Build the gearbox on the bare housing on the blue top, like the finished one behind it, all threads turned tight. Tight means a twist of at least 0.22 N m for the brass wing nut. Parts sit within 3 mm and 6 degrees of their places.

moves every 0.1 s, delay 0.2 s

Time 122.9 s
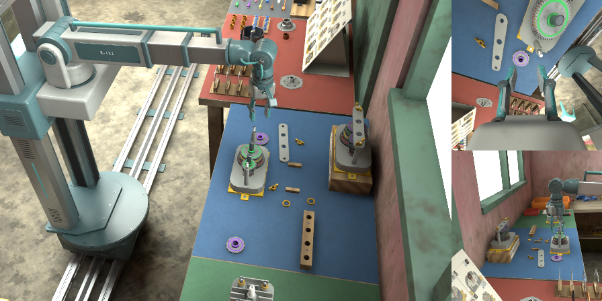C545 R525745536500600500404500471039e501691543

R502546508501504500500
R501531504
R500519501
hold
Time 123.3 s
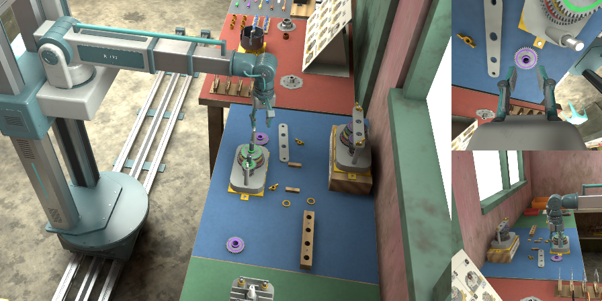C545 R527764543499600500402499479039e503706549

hold
R500501500
hold
hold
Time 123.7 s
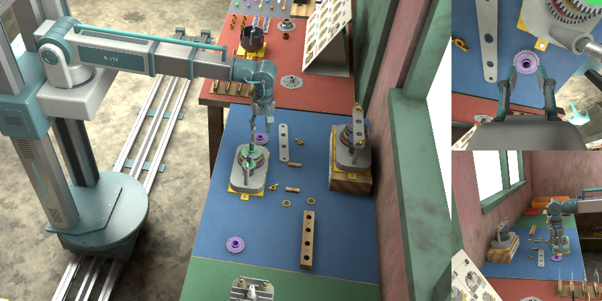C545 R527769544500600500402500480039e503710549

hold
R500506500
R500512500
R500517500
R501518500
R500515501
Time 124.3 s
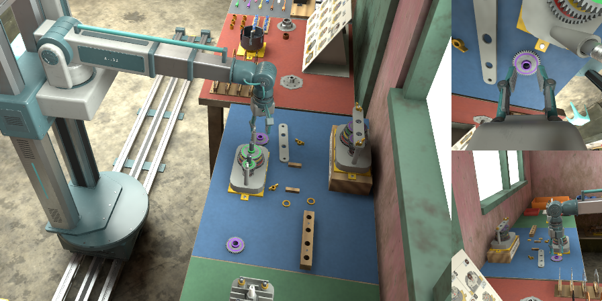C545 R527771544500600500402500480039e503712549

R500511501
R500507500
R500504500500500500471
hold
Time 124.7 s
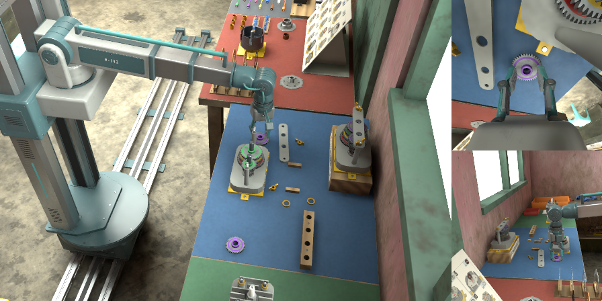C545 R527776544500600500402500480039e503716549

R500501500
hold
hold
hold
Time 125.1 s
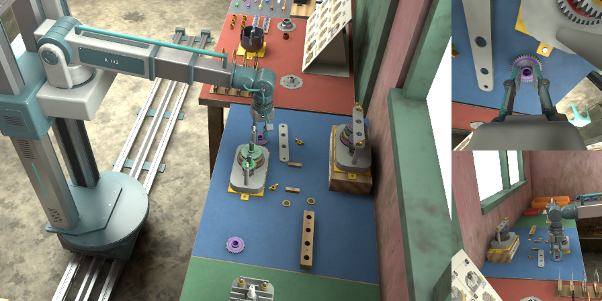C545 R527776544500600500402500480023e503717549

hold
R500488500
R500475500500499500500
R500455499500497499500
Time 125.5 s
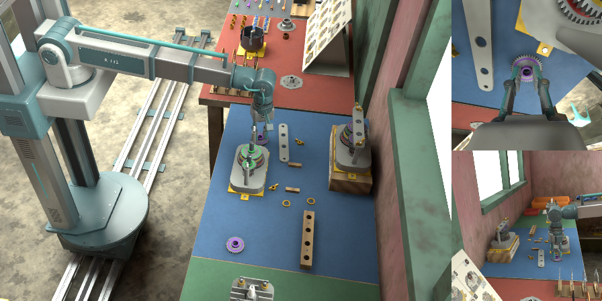C545 R527776544500600500402500480022e503717549

R499441497500495500500
R498432493500493500500
R496431488500491500500
R493434478500490500500
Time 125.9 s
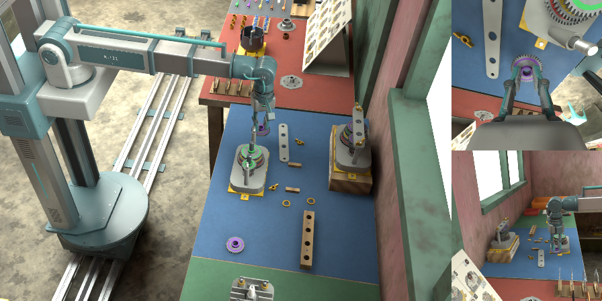C545 R527762543500600500403500476022e502707549

R490441467500490500500
R486455453500490500500
R484471443500491500500
R482489439500492500500
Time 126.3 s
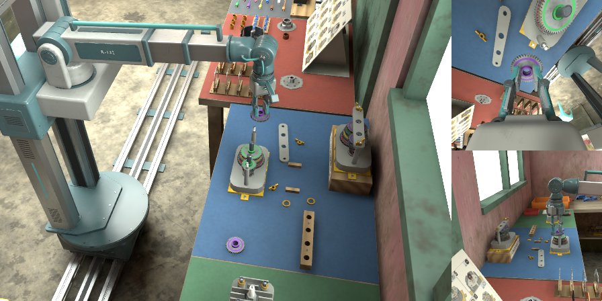C545 R524741536500600500406500466022e501688543

R483503442499493500500
R487515456499494500500
R491522471499496500500
R496521485
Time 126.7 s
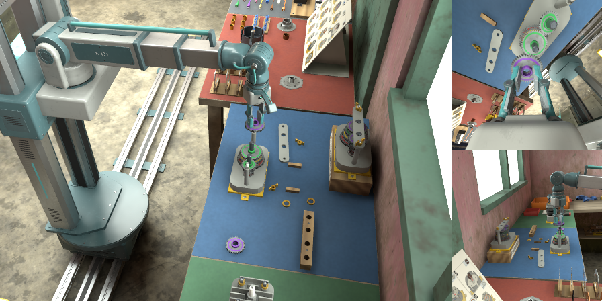C545 R518737516500600501410500457022e496683527

R498515493
R499508498500499500500
hold
R500501500
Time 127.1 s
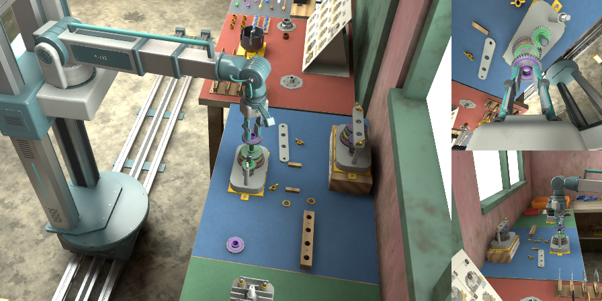C545 R517743511500600500411500455022e494689521

hold
hold
R500504500
R500508500
R500510500
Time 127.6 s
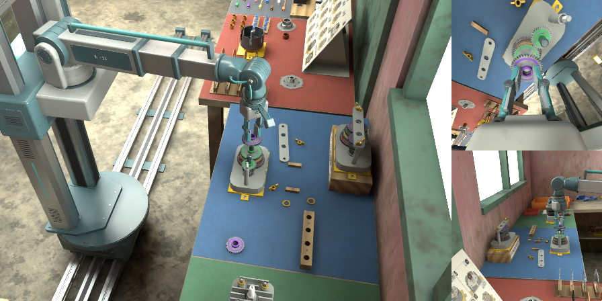C545 R517744511500600500411500454022e494689521

R500510500
R500510500
R500511500
R500512500
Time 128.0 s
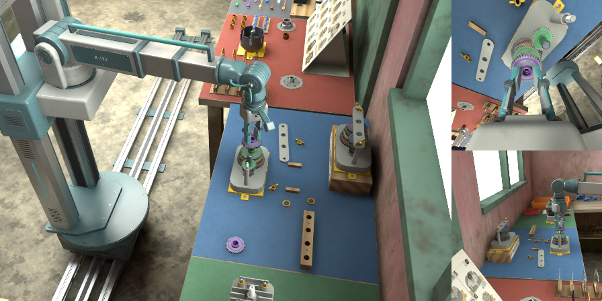C545 R517747511500600500411500454022e494692521

R500513500
R500513500
R500513500
R500510500
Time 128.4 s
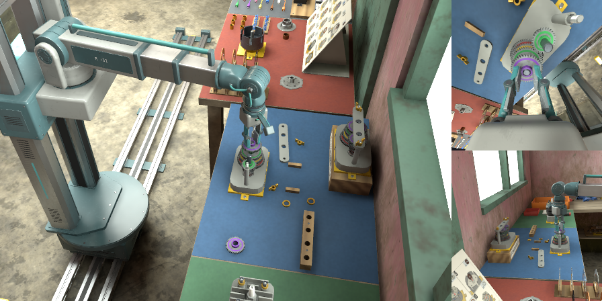C545 R517751511500600500411500454022e494695521

R500508500
hold
hold
hold
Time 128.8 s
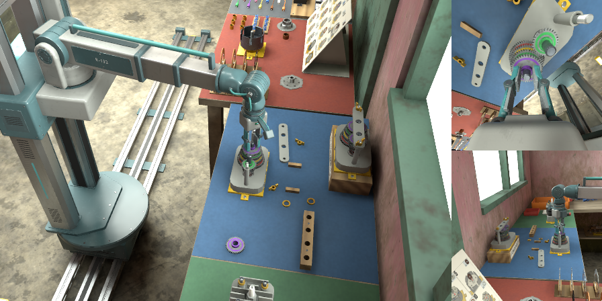C545 R517755511500600500411500454022e494699521

R500502500500500500510
hold
hold
R499498500
R499488500
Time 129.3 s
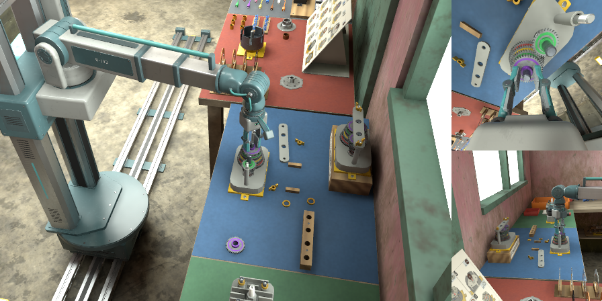C545 R517755511500600500411500454030e494699521

R499476499
R499462495
R498453487
R495457472
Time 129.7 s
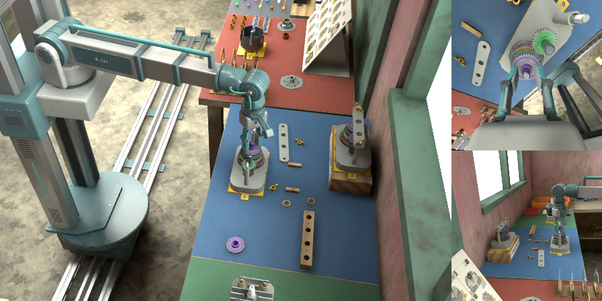C545 R517752511500600500411500454032e494697521

R493468457500500501507
R491485444
R489500436
R488511433
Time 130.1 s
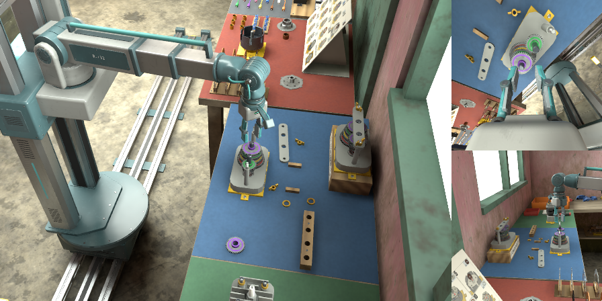C545 R515739504500600500411500454032e493685515

R488517433
R488521433
R488522434
R488523434
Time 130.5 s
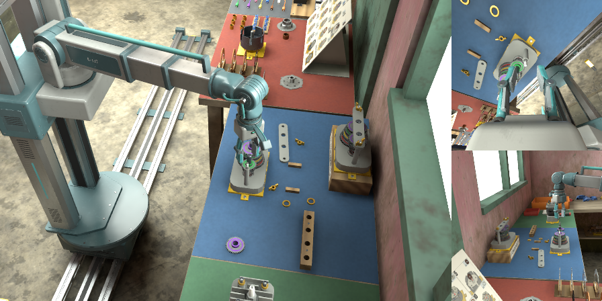C545 R511740482500600500411500454039e491686496

R489524435
R489527436
R489530438
R489536442
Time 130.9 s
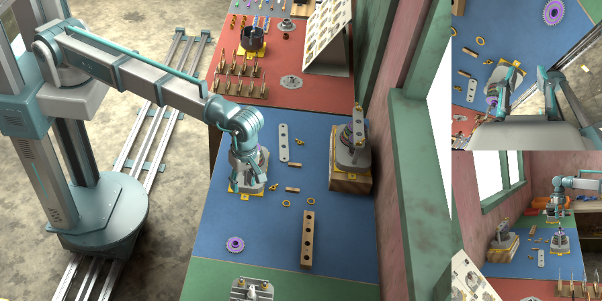C545 R507748461500600501411500454039e488692476

R491538449
R493538463
R496533477
R498525489
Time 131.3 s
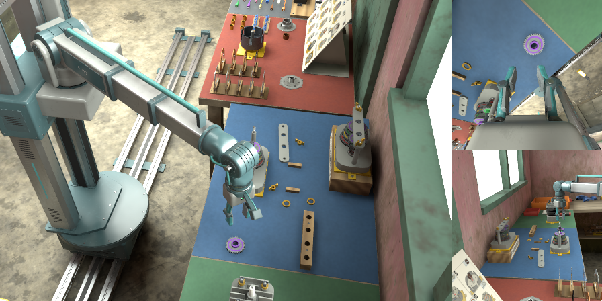C545 R503759441500600501411500454039e486702459

R499516495
hold
hold
hold
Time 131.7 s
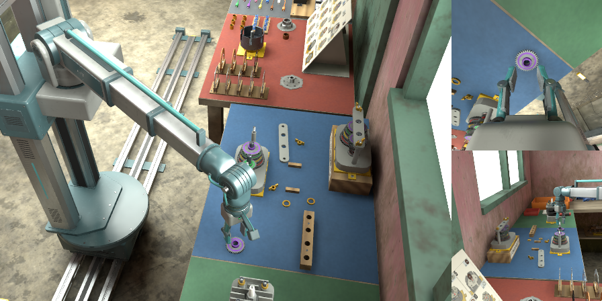C545 R502768435500600500411500454039e485710453

R500500500
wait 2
R500506500
R500512500
R500517500
R500518500
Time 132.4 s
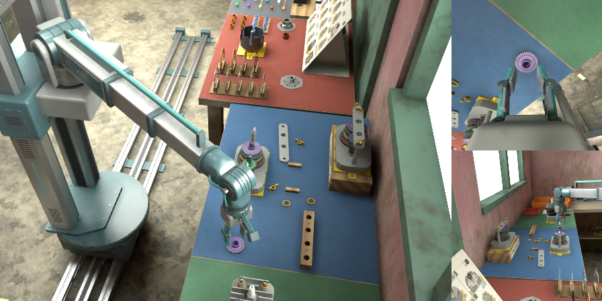C545 R502769435500600500411500454039e485711453

R500515500
R500512500
R500507500
R500504500500500500470
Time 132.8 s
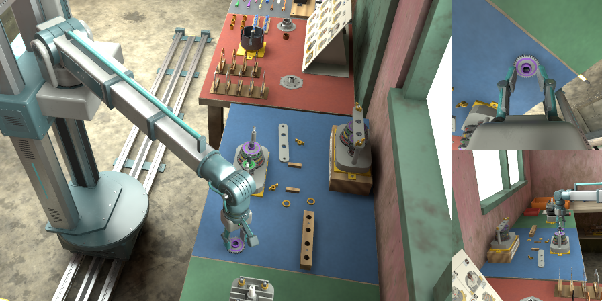C545 R502775435499600500411500454039e485716453

hold
hold
hold
hold
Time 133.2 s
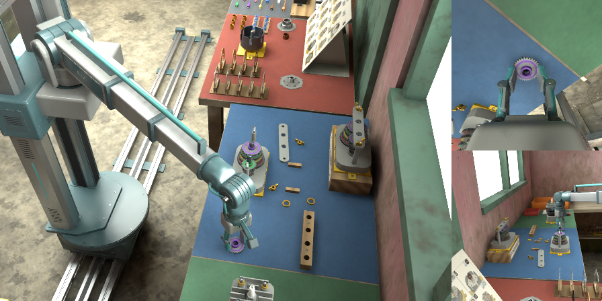C545 R502776435499600500411500454039e485718453

hold
hold
hold
R500489501
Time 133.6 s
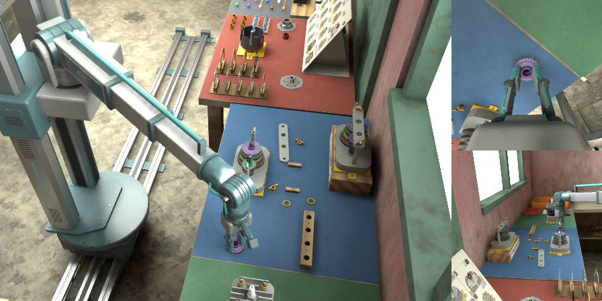C545 R502777435500600500411500454022e485718453

R501477503
R502461510500501500500
R503450518
R505447529
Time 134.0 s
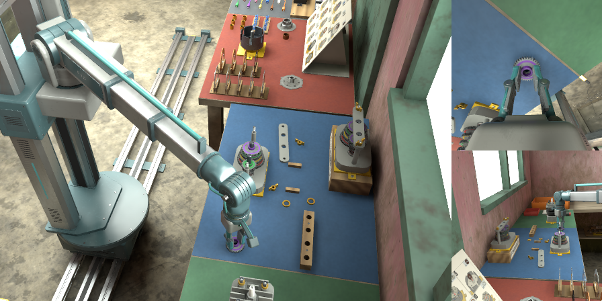C545 R502774435499600500411500454022e485715453

R506448539
R508454548500501500500
R509460553
R510466557
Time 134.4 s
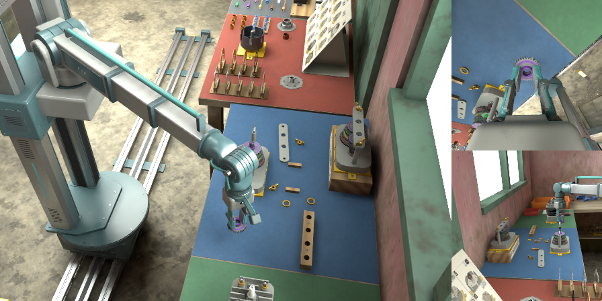C545 R504757443500600500411500455022e486701461

R510469559
R511472561
R511474562501501500500
R511479563
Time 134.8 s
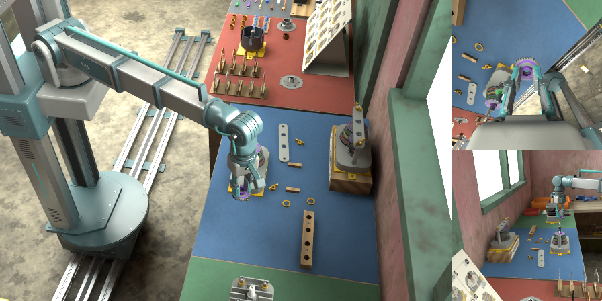C545 R507745461499600500410499456022e488690477

R511484563
R510493558500501499500
R509503551
R506513536
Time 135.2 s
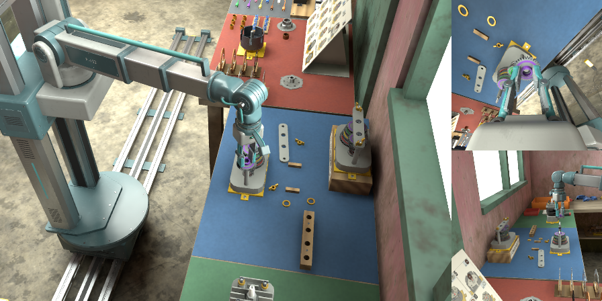C545 R511738482499600500410499456022e491684495

R504520523
R502519511
R501514505
hold
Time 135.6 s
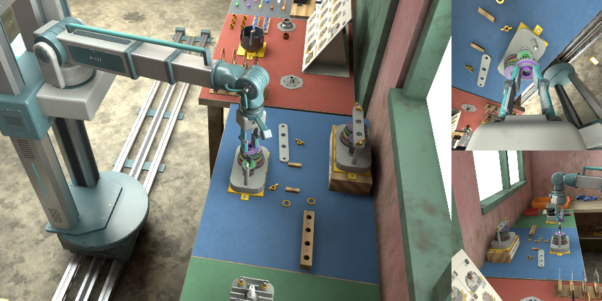C545 R514740496500600500410500457022e492686508

hold
hold
hold
R500504500
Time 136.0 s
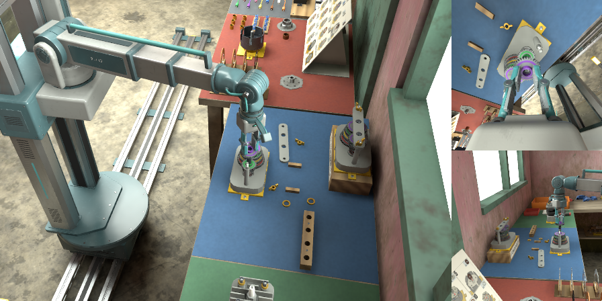C545 R514744497500600500410500457022e492689509

R500508500500501501500
R500511500
R500510500
R500510500
R500511500
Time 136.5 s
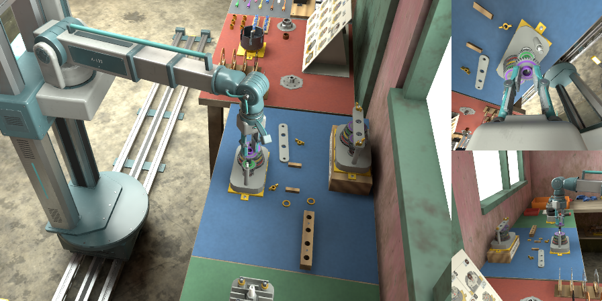C545 R514746497500600500409500458022e493691509

R500513500
R500514500
R500513500
R500512500
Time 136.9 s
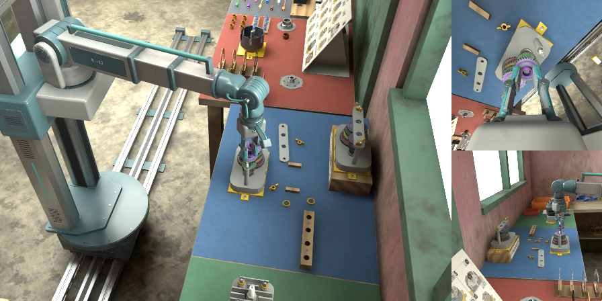C545 R514750497499600500409499458022e493694509

R500510500
R500508500
R500505500
hold
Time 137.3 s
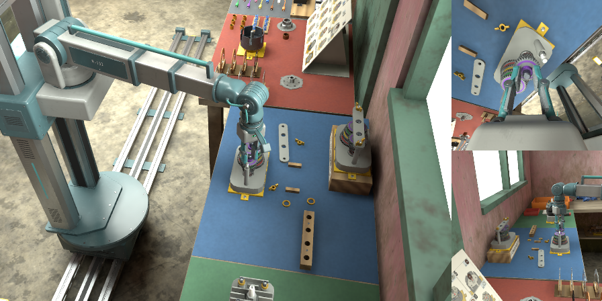C545 R514754497499600500409499458022e493698509

hold
R500502500500500500510
hold
hold
R500500500
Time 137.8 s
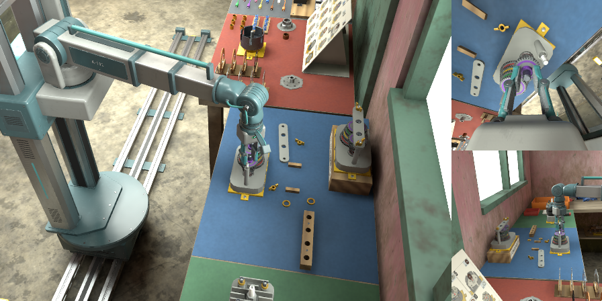C545 R514755497500600500409500458022e493699509

R500489501
R501477500
R505466498
R511462495
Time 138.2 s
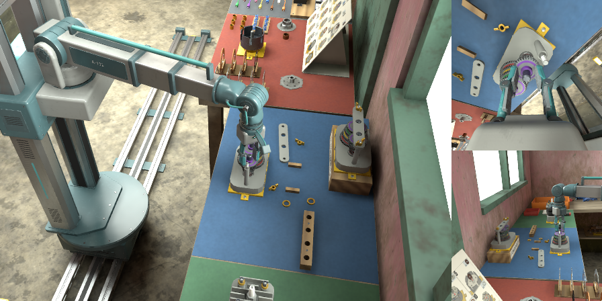C545 R514755497500600500409500458032e493699509

R523470489
R535483484500500500509
R547501478
R555515475
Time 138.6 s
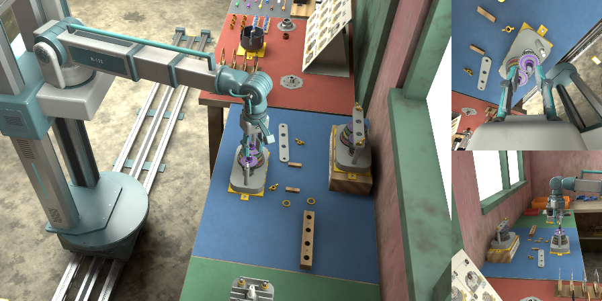C545 R517744495500600500409500458032e496689508

R558525474
R558531474
R557534474
R555537475
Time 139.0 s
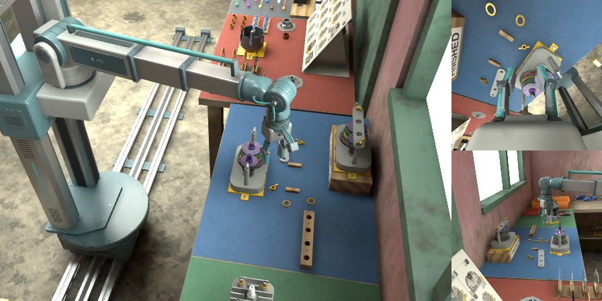C545 R534746488499600500409499458041e512691500

R551540476
R546542479
R535538483
R524533489
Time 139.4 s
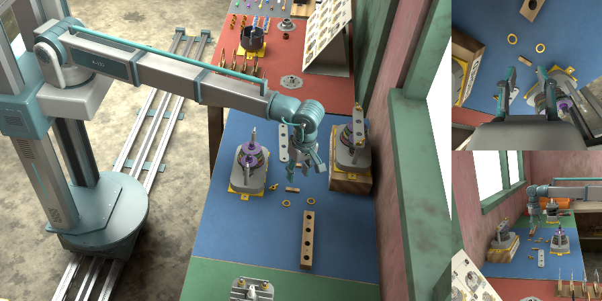C545 R552758479499600500409499458041e530701491

R513523494
R506516497
hold
hold
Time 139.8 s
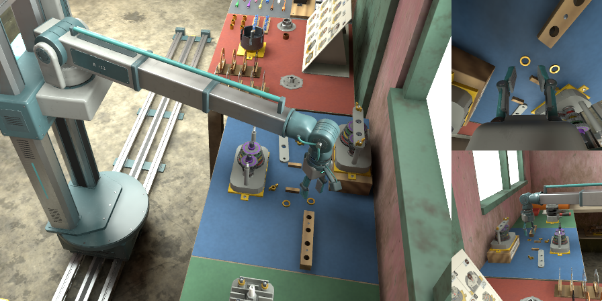C545 R561769474499600500409499458041e540711486

hold
R500500500
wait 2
R500506500
R500512500
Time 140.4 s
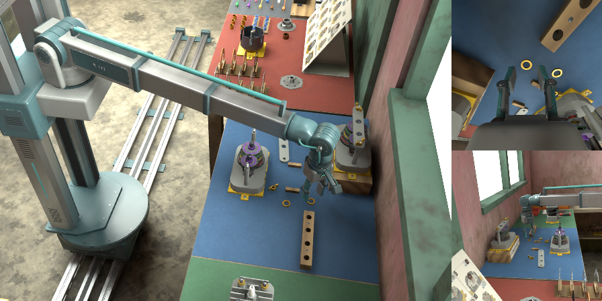C545 R562771474500600500409500458041e540713486

R500517501
R500517501
R500514501
R500510500
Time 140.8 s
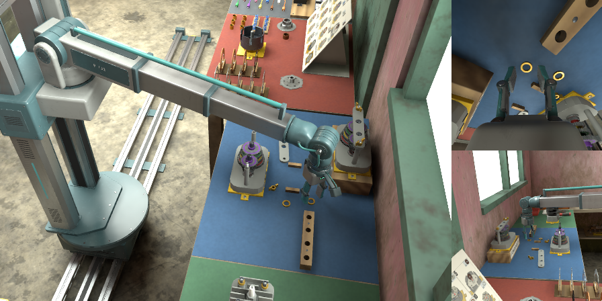C545 R562775474500600500409500458041e540716486

R500506500
R500504500500500500469
hold
hold
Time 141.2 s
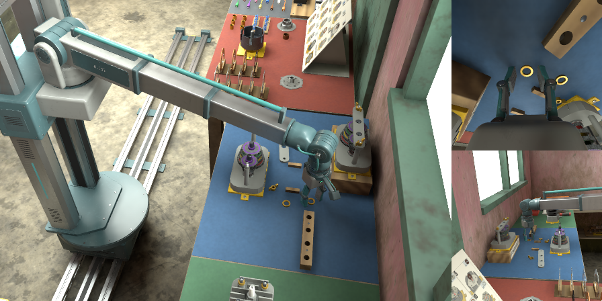C545 R562778474500600500409500458041e540719486

hold
hold
hold
hold
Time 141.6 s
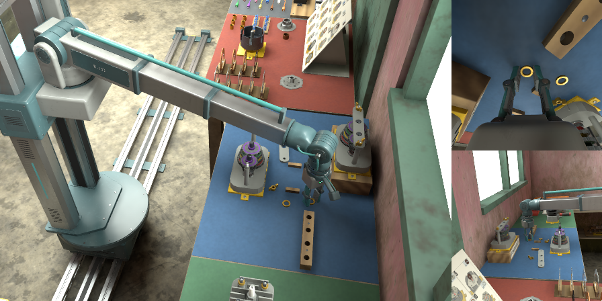C545 R562779474500600500409500458024e540720486

hold
R498488501
R495476504
R485461512500499500500
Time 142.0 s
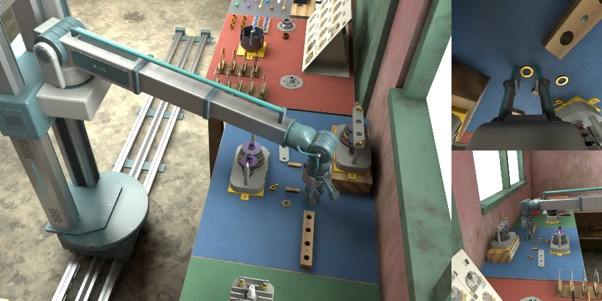C545 R562779474500600500409500458024e540720486

R474454521
R463454529500498500500
R456456534500498500500
R451462538500497500500
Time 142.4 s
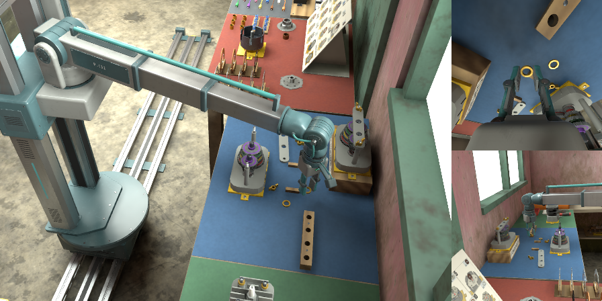C545 R557767479500600500410500457024e536711489

R449465540
R448469541501497500500
R447471541
R447474541501497500500
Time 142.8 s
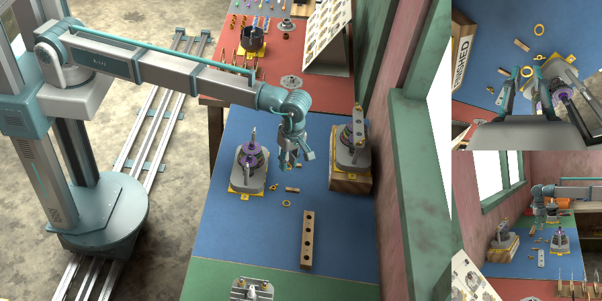C545 R541754491500600499411500455024e521699501

R449478540
R456487535500498501500
R466495528
R478503517
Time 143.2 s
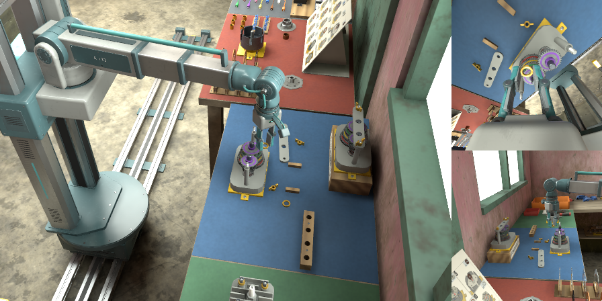C545 R524745505501600500412501452024e503691514

R489506509
R496506503
R499503501
hold
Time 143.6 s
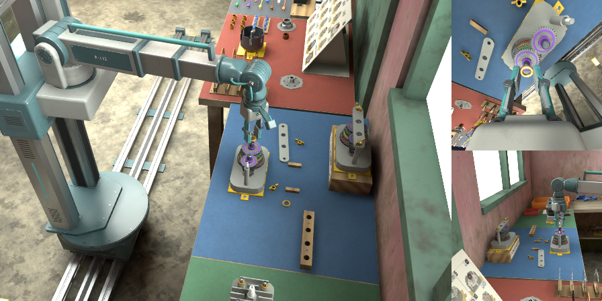C545 R517746511500600500413500451024e495691521

hold
R500504500499500499500
R500508500498500498500
R500511500
R500511500
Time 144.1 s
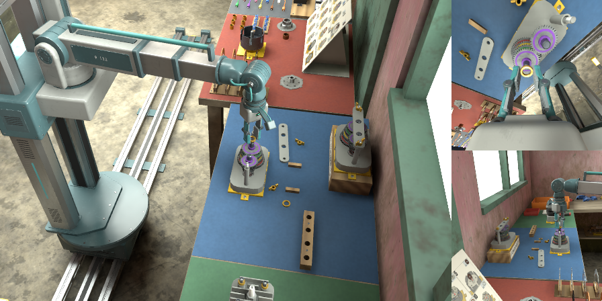C545 R517746511500600500413500451024e494692521

R500511500
R500512500
R500511500
R500509500
